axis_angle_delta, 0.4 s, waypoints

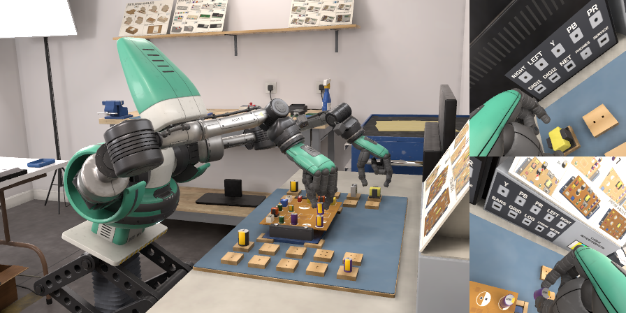R 623 -128 959, 4 0 -100, 96 -26 4, 3, tips 15 32 124, 16 58 126, 7 44 66, -10 40 59, -21 40 53. L 701 259 912, 3 1 -100, -100 -1 -3, 27, tips 15 -17 124, 15 -76 126, 6 -43 74, -10 -40 66, -21 -39 60. Base. Camera 834 -1153 1282, -37 91 -20, 93 37 -3

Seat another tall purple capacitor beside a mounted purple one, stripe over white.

right position: -1.1 7.0 -1.0; rotation: 0.94 0.07 0.34 0.2; gripper: 0.0; thumb: 0.1 1.1 -0.4; index: 0.2 -1.2 -0.4; middle: 0.0 0.1 -0.3; ring: -0.1 0.1 -0.2; little: 0.0 0.1 -0.2
left position: 0.0 0.0 0.0; gripper: 2.7; thumb: 0.0 0.0 0.0; index: 0.0 0.0 0.0; middle: 0.0 0.0 0.0; ring: 0.0 0.0 -0.1; little: 0.0 0.0 0.0
